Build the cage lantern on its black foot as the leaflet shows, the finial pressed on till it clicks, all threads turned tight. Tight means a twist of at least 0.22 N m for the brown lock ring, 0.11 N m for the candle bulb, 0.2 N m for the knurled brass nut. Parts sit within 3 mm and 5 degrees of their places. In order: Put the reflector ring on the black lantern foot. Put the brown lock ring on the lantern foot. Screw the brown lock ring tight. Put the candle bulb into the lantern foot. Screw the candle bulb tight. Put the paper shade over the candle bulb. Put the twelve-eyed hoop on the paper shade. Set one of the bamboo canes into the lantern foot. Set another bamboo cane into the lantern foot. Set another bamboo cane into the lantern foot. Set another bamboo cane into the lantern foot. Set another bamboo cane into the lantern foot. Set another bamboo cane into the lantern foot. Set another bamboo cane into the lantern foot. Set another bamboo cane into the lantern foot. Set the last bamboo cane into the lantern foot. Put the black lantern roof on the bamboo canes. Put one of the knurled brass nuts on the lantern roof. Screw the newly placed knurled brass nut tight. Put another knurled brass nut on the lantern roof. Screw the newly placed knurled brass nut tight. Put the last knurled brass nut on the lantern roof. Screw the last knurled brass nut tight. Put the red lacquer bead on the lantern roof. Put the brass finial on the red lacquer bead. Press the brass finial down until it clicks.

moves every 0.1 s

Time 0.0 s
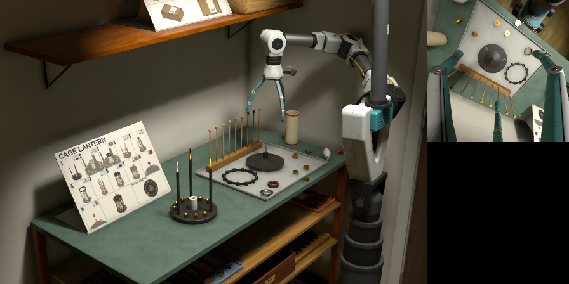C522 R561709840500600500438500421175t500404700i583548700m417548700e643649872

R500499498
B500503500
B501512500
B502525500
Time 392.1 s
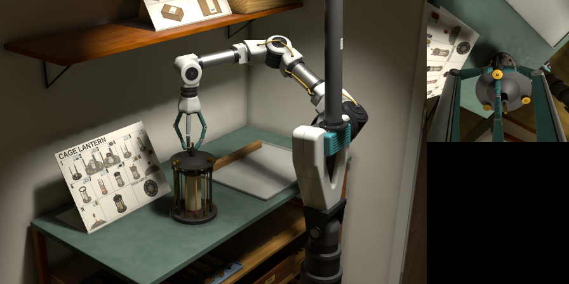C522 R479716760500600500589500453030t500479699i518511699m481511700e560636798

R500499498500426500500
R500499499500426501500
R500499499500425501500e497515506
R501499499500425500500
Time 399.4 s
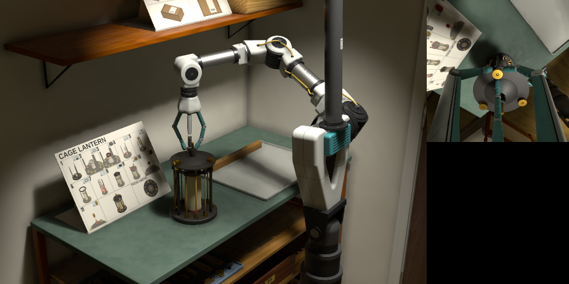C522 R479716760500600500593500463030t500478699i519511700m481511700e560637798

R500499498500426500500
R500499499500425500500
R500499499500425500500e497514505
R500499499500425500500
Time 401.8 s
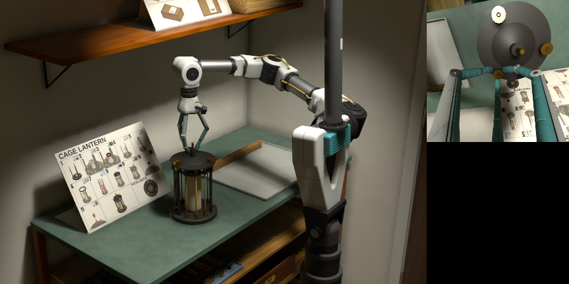C522 R479716760500600500401500483025t500481699i516509700m483509700e556654803

R500499498500529500500t500504501i499500500m505497500
R501499498500546500500t500504500m501500499e503493500
R501499498500561500500t500505500
R501498498500572500500t500504499i493496498m507496498
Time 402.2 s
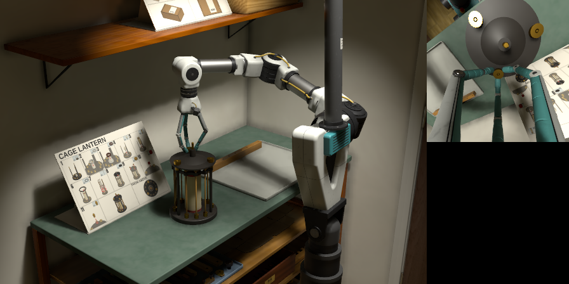C522 R479716760500600500404500527022t500484700i516509700m485509699e556652803

R500499498500576500500t500509497i486492495m514492496
R499499499500578500500t500510496i482491494m517489494
R500499499500578500500i483494494m515490494e503489498
R500499499500579500500i483496494
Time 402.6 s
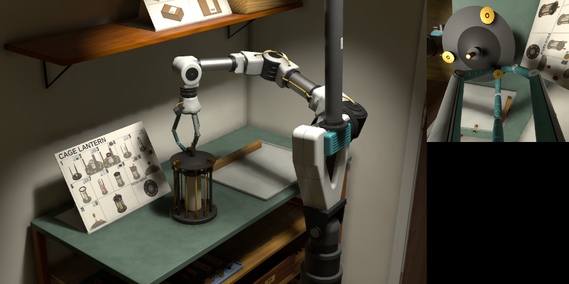C522 R479716760501600500459500591018t500485699i516506700m487508700e557649802

R500499499500578500500
R501499499501578500500i482496494m515490494
R501499499501578500500i483497495
R501499499501579500500t500512496i482496494m516490494e504487497
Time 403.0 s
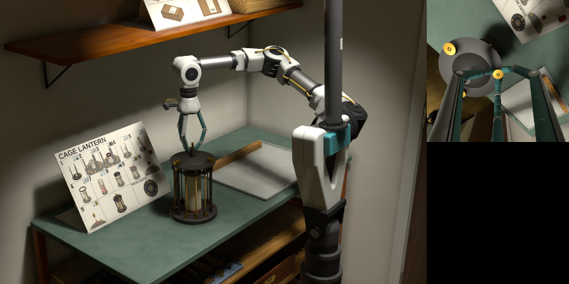C522 R479716760500600500544500590018t500485699i515507699m486508700e558646801

R501499499500579500500t500513495i480495493m519489492
R502498499500579500500t500515494i478493492m521488491
R502499499500578500500t500514495
R502498499500578500500i478494492e504485495
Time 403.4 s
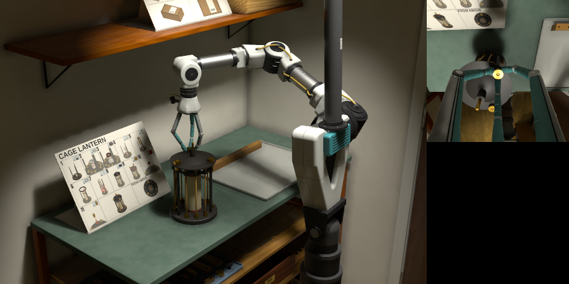C522 R479716760500600500595500532018t500485699i515507699m487508699e559641800

R502498499500578500500
R502498499500579500500
R502499498500579500500
R501498498500578500500e501483490
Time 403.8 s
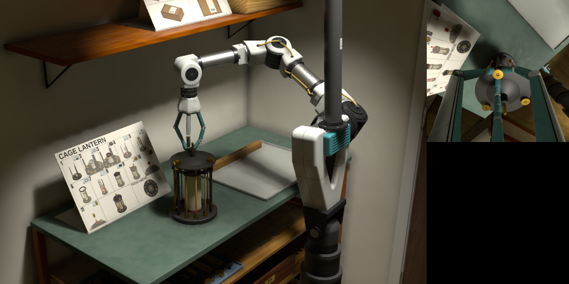C522 R479716760499600500579500438018t500485699i514507699m486507700e560636798

R501498498500578499500
R501498498500578499500
R501498498500578500500t500512496i482496494m519491492
R501498498500578500500t500513495i480495493m521490491
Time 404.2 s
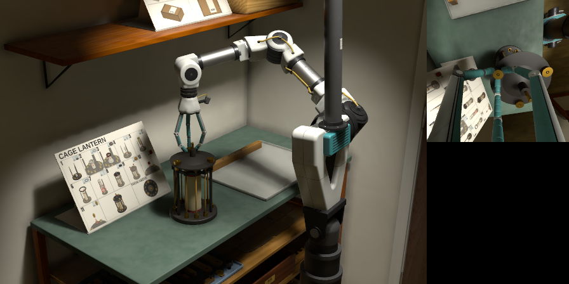C522 R479717760500600500502500400018t500485699i514508699m486508700e561630794

R501498498500578500500t500509497i485497495m517492494e501480485
R500498497500579500500
R500498497500575500500i484496495m518491493
R500498498500554500500m519491493
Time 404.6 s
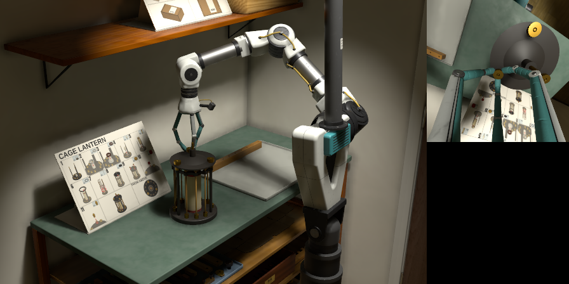C522 R479716760500600500424500435018t500485699i514508699m485508700e562623789

R500498498500530500500i485496495m518492493
hold
Rt500508498
hold
